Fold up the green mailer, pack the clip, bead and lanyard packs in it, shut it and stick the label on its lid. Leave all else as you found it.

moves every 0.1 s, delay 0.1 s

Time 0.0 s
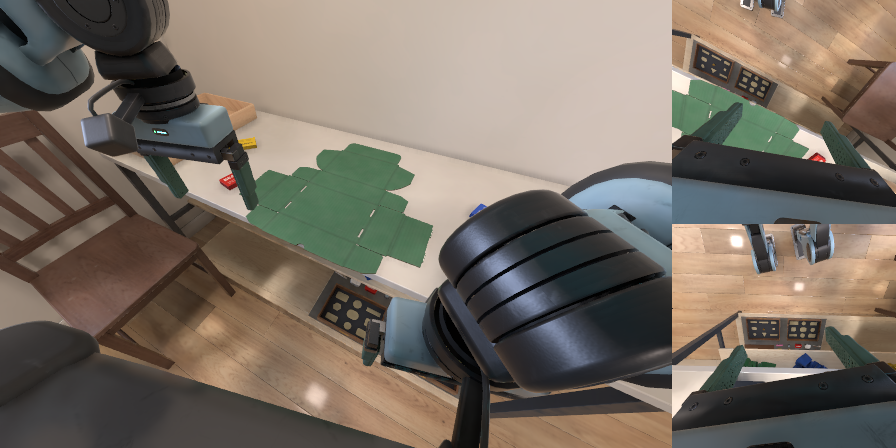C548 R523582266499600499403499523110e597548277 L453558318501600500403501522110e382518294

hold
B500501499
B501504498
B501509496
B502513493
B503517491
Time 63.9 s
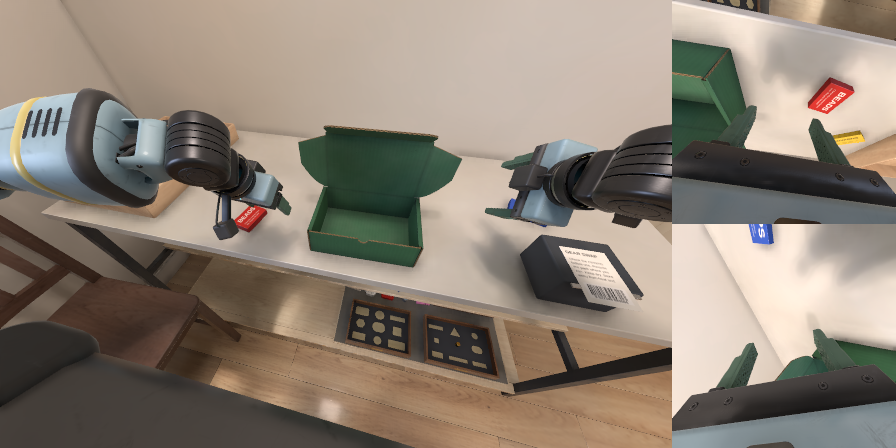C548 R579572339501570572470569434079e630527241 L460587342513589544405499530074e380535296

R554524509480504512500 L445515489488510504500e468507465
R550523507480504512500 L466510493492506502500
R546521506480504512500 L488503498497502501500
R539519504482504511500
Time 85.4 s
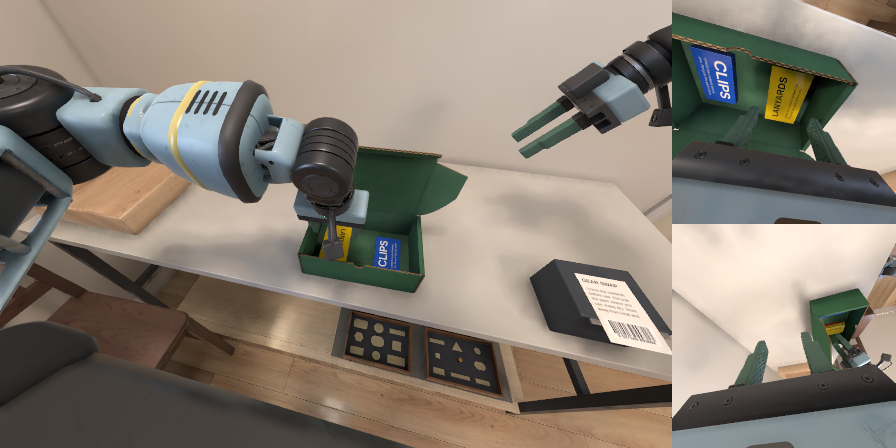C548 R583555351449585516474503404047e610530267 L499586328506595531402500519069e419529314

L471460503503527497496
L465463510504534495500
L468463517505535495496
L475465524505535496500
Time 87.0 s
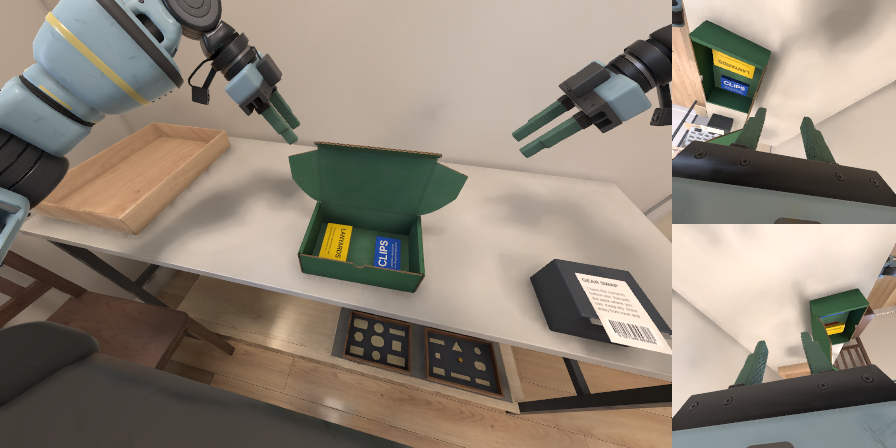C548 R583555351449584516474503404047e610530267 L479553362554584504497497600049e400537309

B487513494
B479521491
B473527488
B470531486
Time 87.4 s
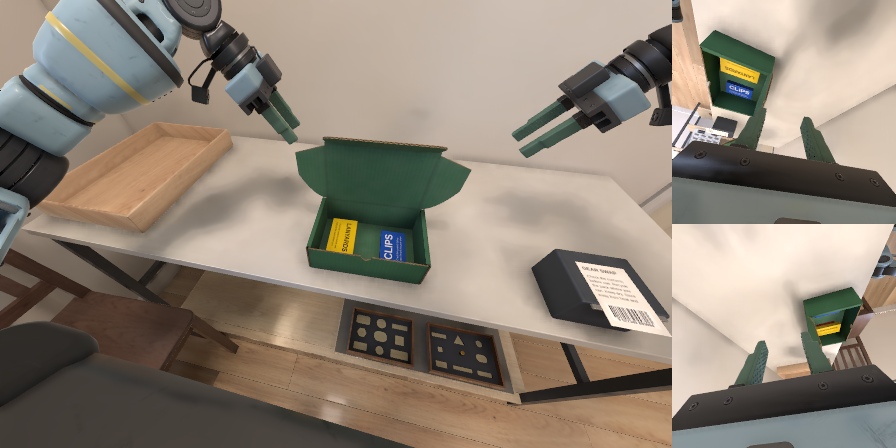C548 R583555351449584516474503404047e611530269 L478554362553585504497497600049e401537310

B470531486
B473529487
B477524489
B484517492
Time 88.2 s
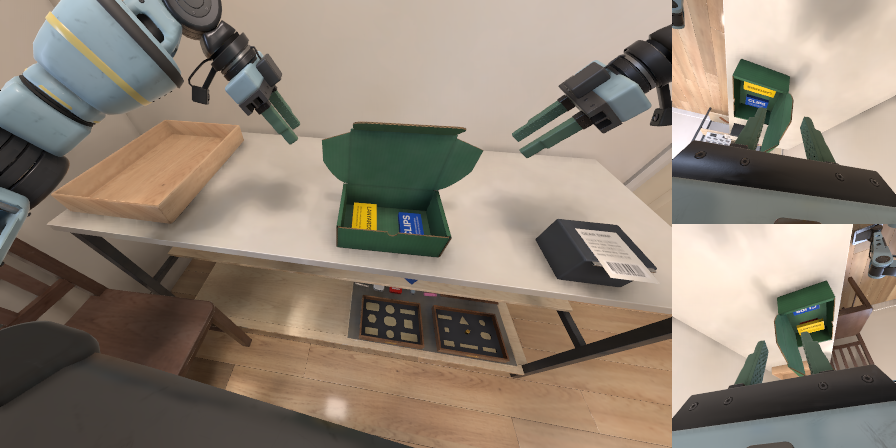C548 R583555351449584516474503404047e610530267 L478553362553584504497497600049e400537309

hold
hold
hold
hold
R487502513501500500500 L519501511501501500497
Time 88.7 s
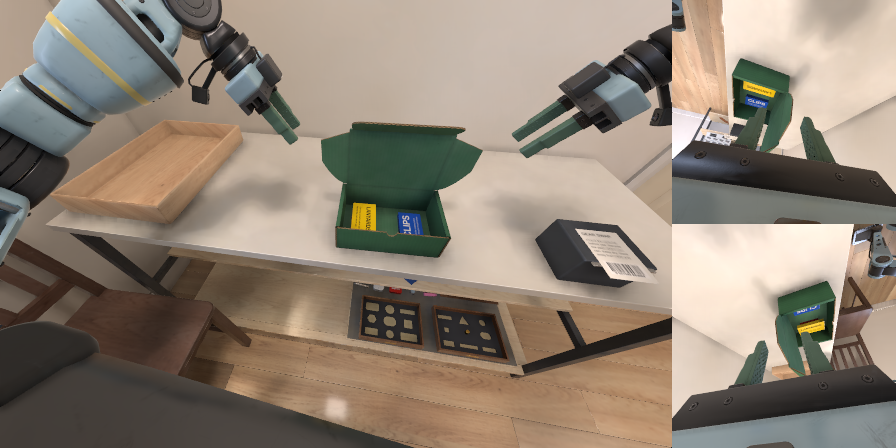C548 R583555351449585516474503404047e610530267 L479553362553584504497497600049e400537309

R475505525502500500497 L535503520502501500495
R474515522 L535514516
R481524510 L523523506501500500480
R484525502501500500500 L517525498
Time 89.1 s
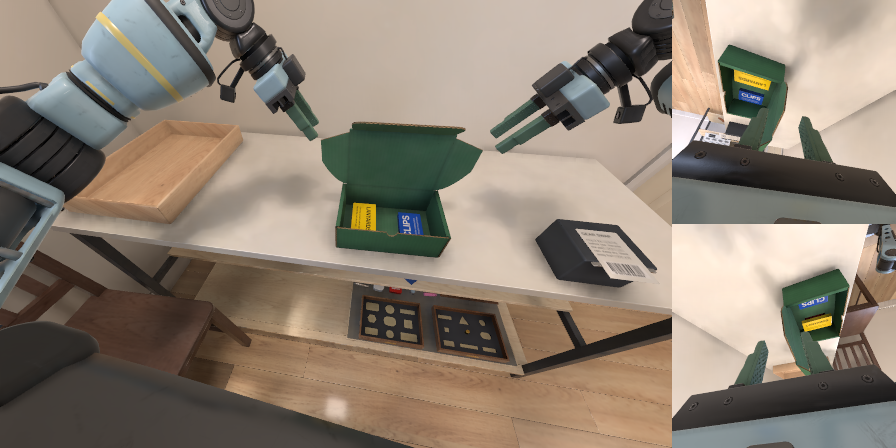C548 R575560358449584518474504404047e603533273 L490557368553584505498496600037e412538313

R486522500501500500460 L514522496501500500470
R491515499500500500460 L509516496
R495508498500501500470 L504509496
R497503497500504500500 L501505496500498500500
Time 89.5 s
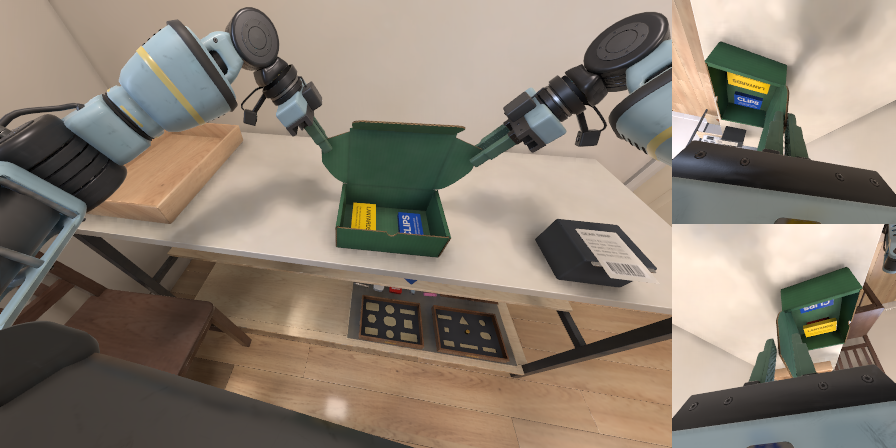C548 R570568358449584518474505404009e605537272 L495565367554584506498494600002e412542314

R498501495500509500500e515499489 L502505494499495500500e493500498
R497501493500518501500e524499481 L503506491499483499500e484497495
R494502490499527501500e527499476 L504506487499471499500e481498494
R493502488500532501500e525497475 L506506484500466498500e484498495
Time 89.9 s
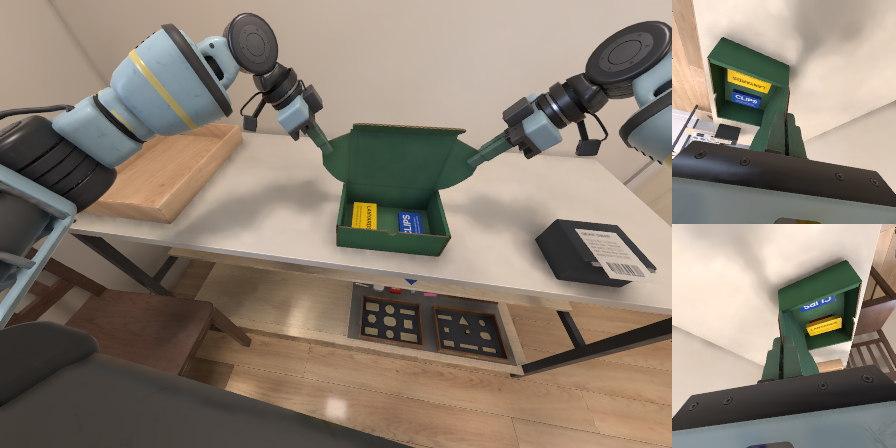C548 R569568356453583529455506411002e615537264 L496565364553583516479494598002e406541312

R491503489501532501500e520495478 L508506485501467498500e492500497
R490503489502532502500e514493483 L508506485502469497500e503501501
R489504490503531502500 L509507486503470497500e508500503
R489504491504531503500e503499496 L511507487503470496500
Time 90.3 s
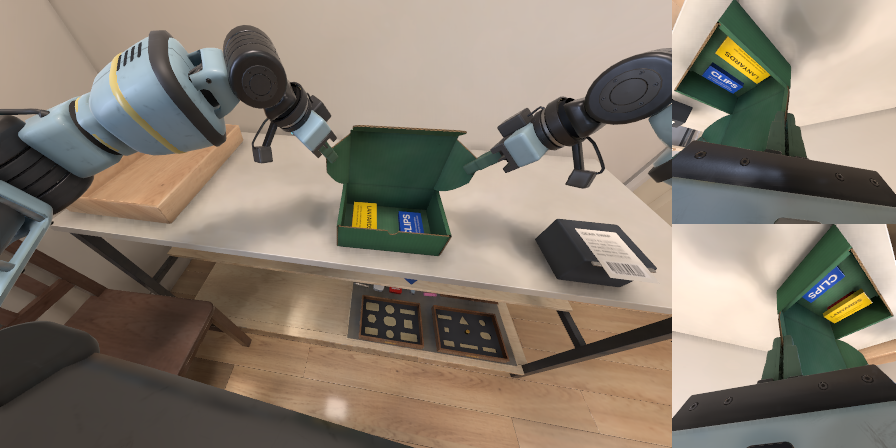C548 R565569350470580552418507443002e622535256 L498566358542580543435493576002e405540312

R488505492504530503500e497512505 L511507488503470495500
R488504493505531504500e491523512 L512507489504469495500
R486505494506535505500e482535521 L514507489505465494500
R484506496508539507500e471541529 L516508489506462491500
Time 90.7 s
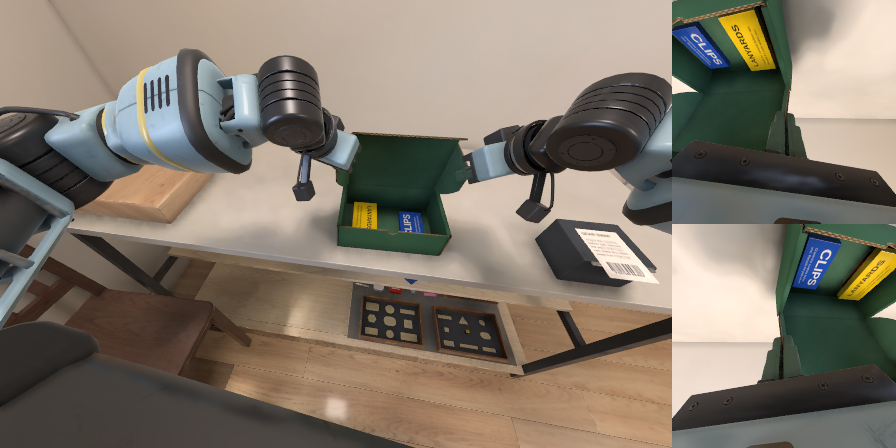C548 R560570347491575566402506480002e621540258 L501567353525574562410495543002e413539314

R486507496510533507500e473533524 L513508490508468491500
R490507496510522505500 L509508492509479493500
R495508494512511502500 L504510492511489495500
R498510493514504499500 L501511491514496497500
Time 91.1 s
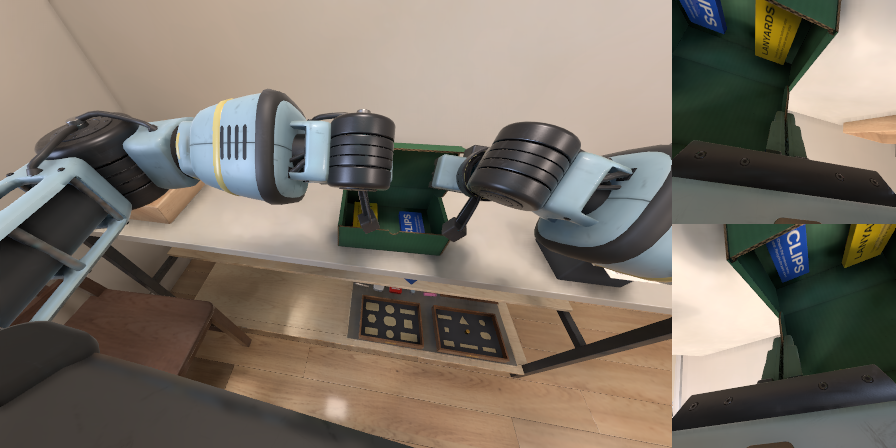C548 R554572344517564575404495527002e611553266 L507570349501564577400505498002e430541316

R500511493514499497500 L499512491514501499500
R501511493513496495500 L497512492514504501500
R501507495508496496500 L497508495509504502500
hold
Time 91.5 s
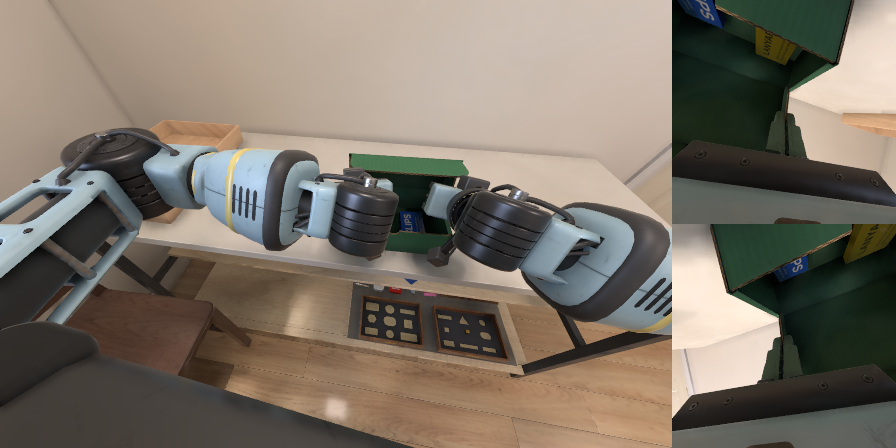C548 R554577341519546587404491526002e614560262 L506574346503546589400508499002e431546316

hold
L500502498500500500520
L500504494
L498506481
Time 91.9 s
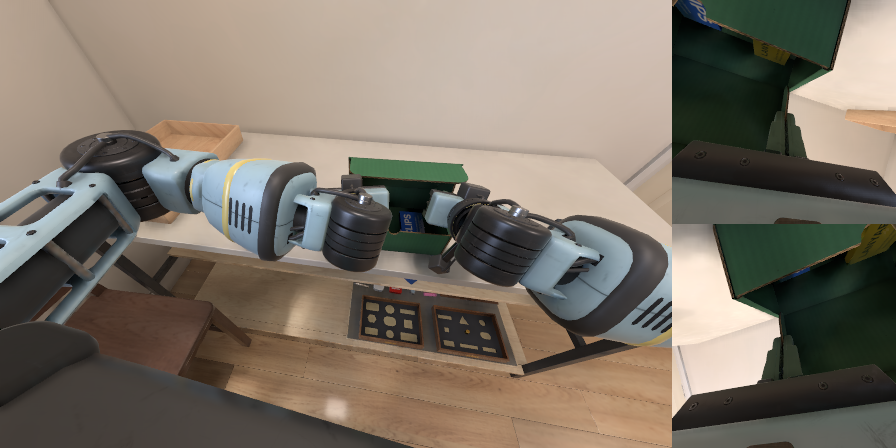C548 R554577340518544588403492524002e615561261 L506575345504544590400508501010e431547316

L493505473499501500500e500501500
L477502482490506498500e467481498
L460498498480512496528e429466489
R500501500 L465489504478521499500e418466480
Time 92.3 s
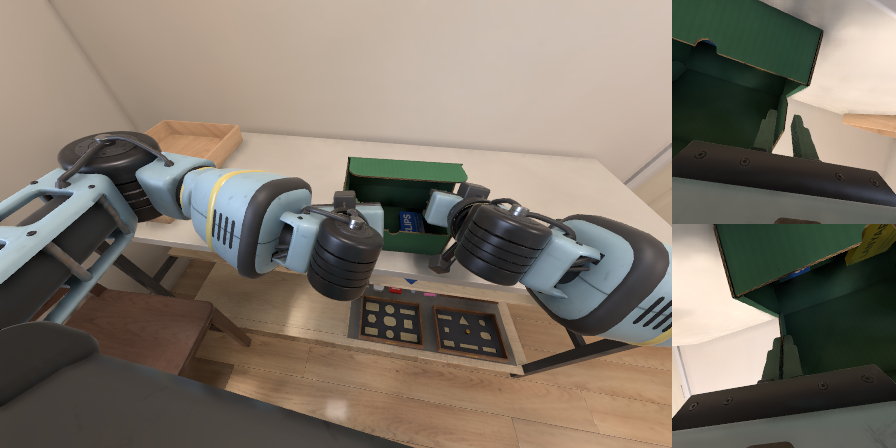C548 R554577340518545588403492523002e614561261 L501577337508549587400509504022e425544316

L484478503481532504500e431474476
Re499500502 L497472502484536506500e451474476
Re500497501 L500471502486535506500e467478481
L500471502488532505500e481484487
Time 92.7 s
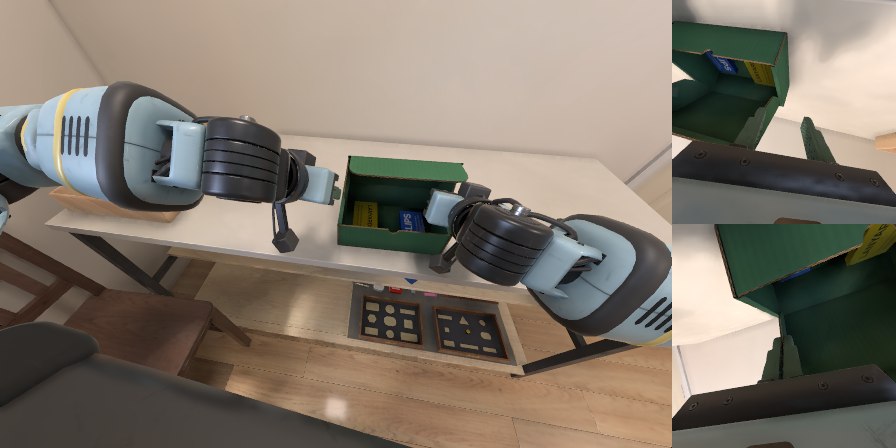C548 R554577340518544588403492523002e615561261 L493569338536572560410510541050e397531307

L503477502488532505507
L509477504488533506500
L514479504488534506500
L521483504488532506500
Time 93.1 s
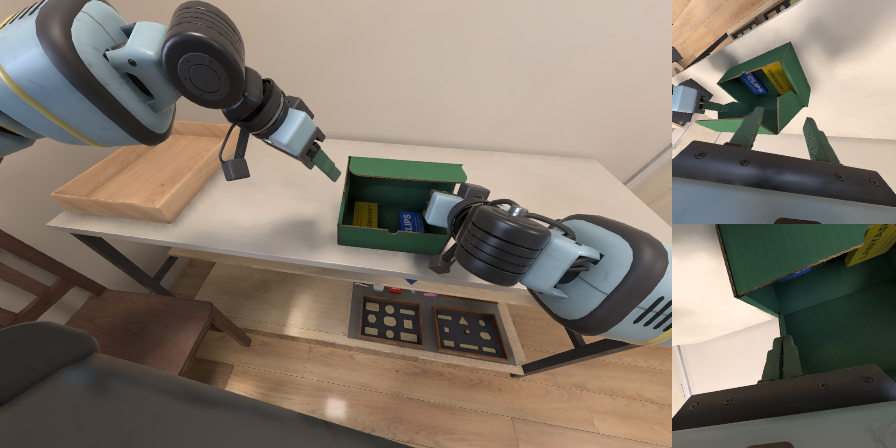C548 R554577340518544588403493524002e615560261 L494558339550583525438515577057e394527305

L527488506489529505500
L531491507490527505500
L528493507492524505500
L523495506493519504500
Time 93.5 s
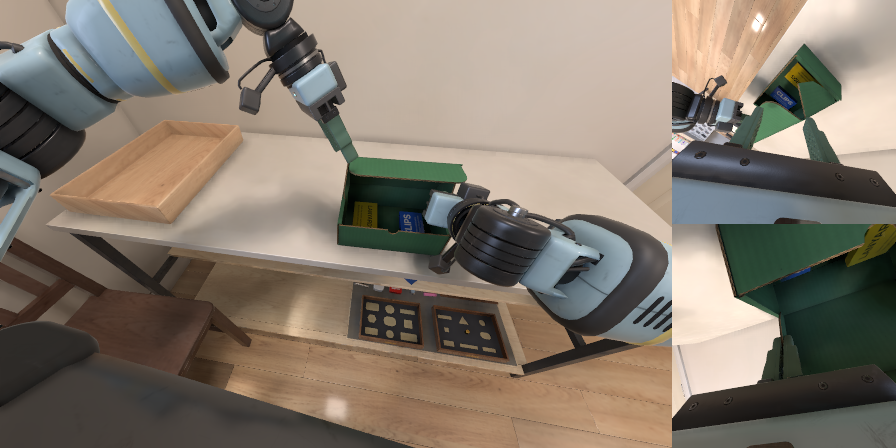C548 R554577340518544588403493524002e615560261 L505552341547588488475526593057e415526313

L518497505495515503500
L517498505496513502500
L517498505495513502500
L517498504495513503500
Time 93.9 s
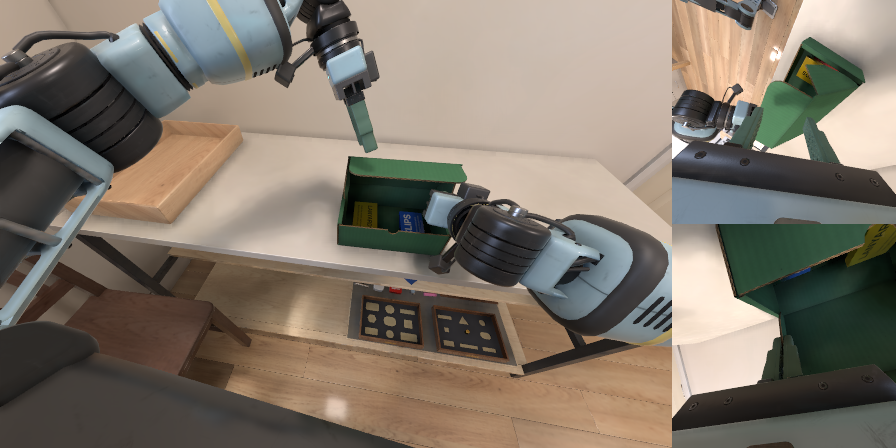C548 R554577340518544588403493524002e615560261 L514550344537588469499534594057e437525315

L521505503497510502500
L527517503
L523520502
L511510501
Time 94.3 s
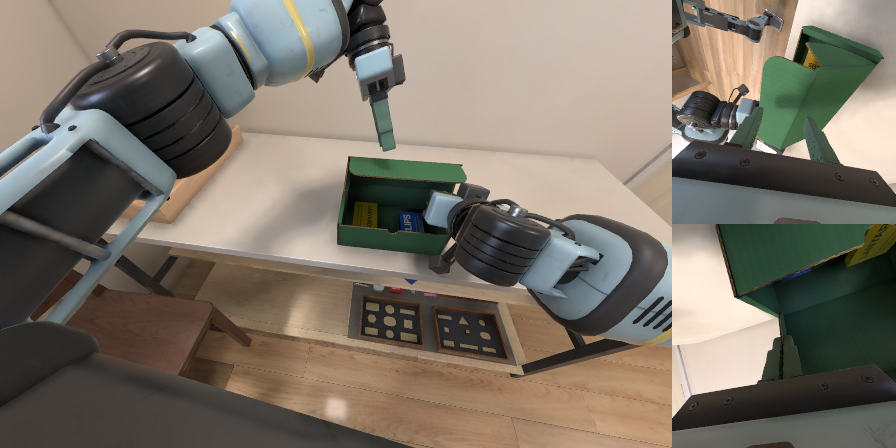C548 R554577340518544588403493524002e615560261 L523553345530586459511539591057e458525311

hold
hold
L500501500501500500491
L500508499503501500500
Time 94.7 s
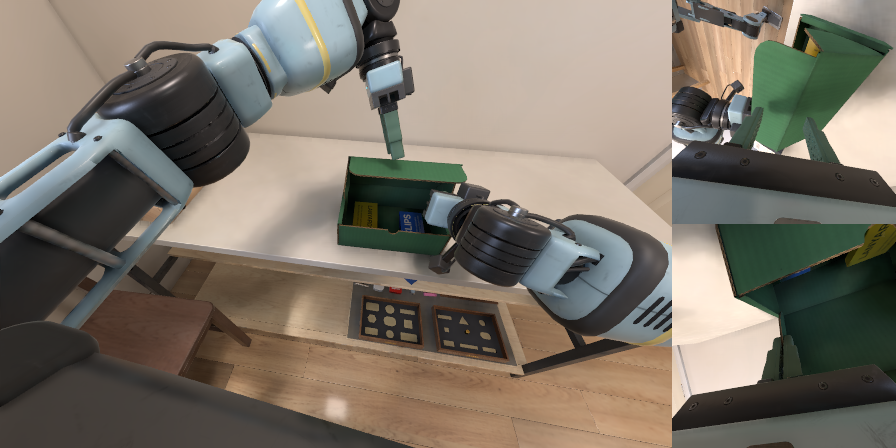C548 R554577340518544588403493524002e615560261 L526555345530587460511539592057e461526310

L499515496506502500491
L499514495509501499500
R500501500500500500520 L499508496511500498500e471498507
R500501499 L500505497507500499500e480497502
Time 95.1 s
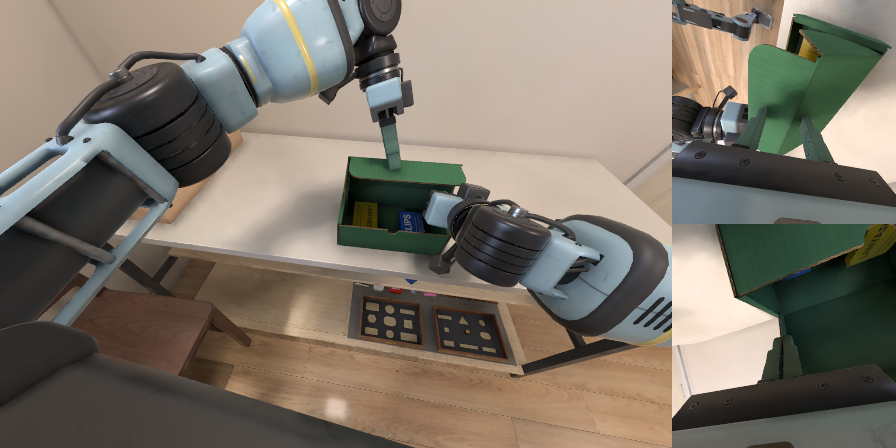C548 R554577340518544588403493524002e615560261 L526559344530590467513530594047e453528313

R499502495 L500503498e492500500
R498504483 L500501500500500500500
R500506472498499501500
R518503476490494505500
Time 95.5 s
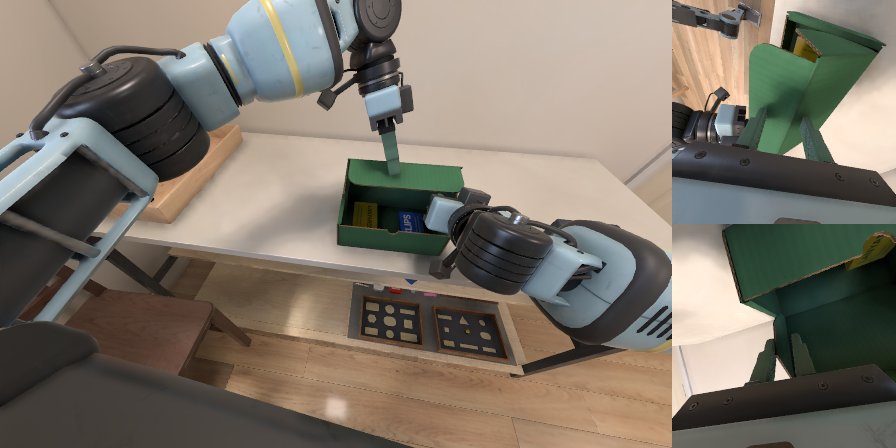C548 R554578337518544588403492524022e616561260 L526560343531591473513524596047e448527314

R538499486482488509508e537493452 L500500500501500500494
R544495496476489510500e528496460 L501503499508500499500
R537494501473493509500e509500485 L500507497517500498500
R531493504472495508512e498501503 L498509496522501497496
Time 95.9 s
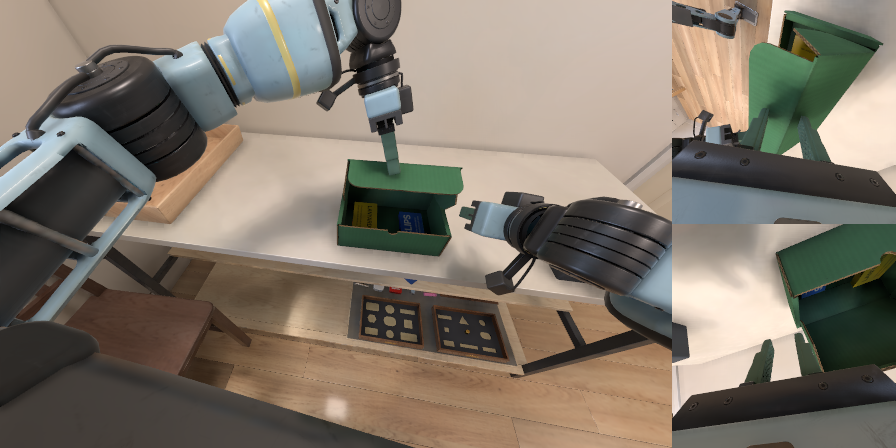C548 R566579330502565576402487514030e627560245 L526561343531592478513519597041e445527315

R534496491483504514500e506505486 L498511495526501497500
R540499474499518521500 L499514494529500497495
R546501464509528523500 L499515492531500496500
R547501462512530524500 L499516491532501496496
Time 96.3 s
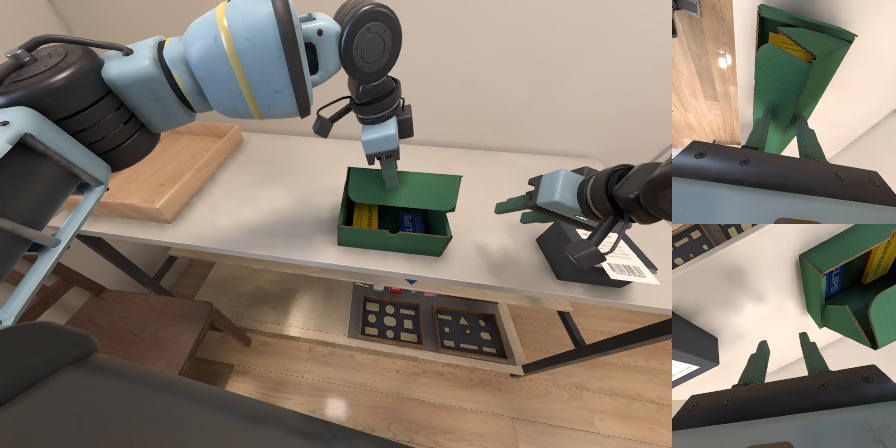C548 R582577326491579560408469526042e631562235 L525565340536592514513481597033e432525315

R544501465511529523500 L499516493529501496500
R541500468510527522500 L499515494525501497500
R539500470510526522500 L499514496522500497500
R540500470510526521500e492437442 L499513496519500498500
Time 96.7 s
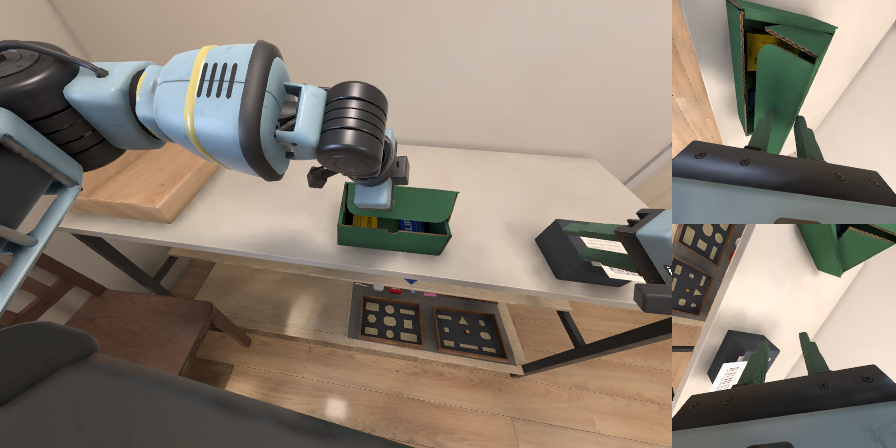C548 R602577310495565575443436552042e639550200 L525572337541576551511441580030e426525315

R540500468510526522500e485448450 L499513496517500498500
R541499467511526522500e482465454 L500513497514500499500
R540500469510525522500 L500512497511500499500
R527501479507518515500 L500512497509500499500e507509501
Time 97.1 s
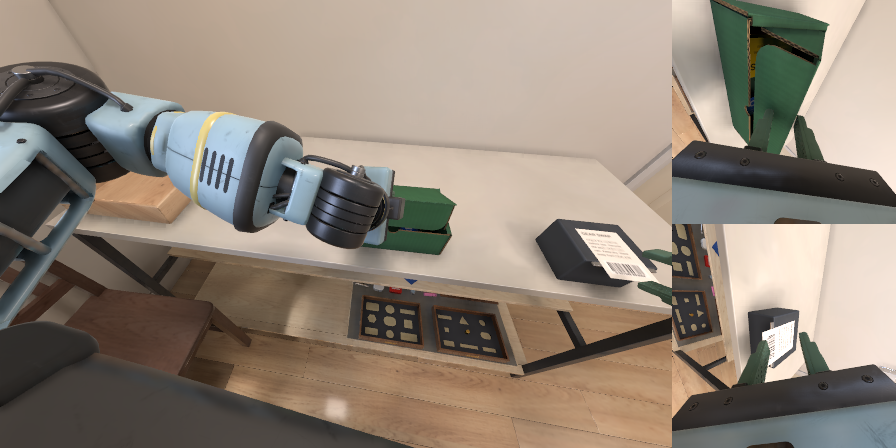C548 R619577296507554584488417554042e634527177 L525577335544559568508422562030e428529315

R511501492503508506500 L500511498507499500514
L500510497491499502500e499513501
L499508494472499504512e489523501
L498508491465500504500e487524501
